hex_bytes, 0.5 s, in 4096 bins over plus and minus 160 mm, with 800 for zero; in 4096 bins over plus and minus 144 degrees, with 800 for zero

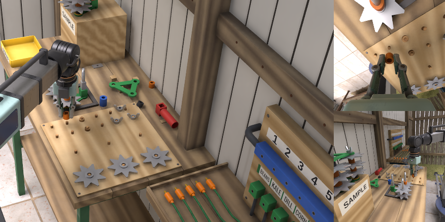R -218 1147 1415, 0 100 0, 100 0 -1, 21. Base. Camera 1184, 6 62 79, 100 -10 0

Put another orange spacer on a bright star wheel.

C6469049D7FD8008D5E71800800800
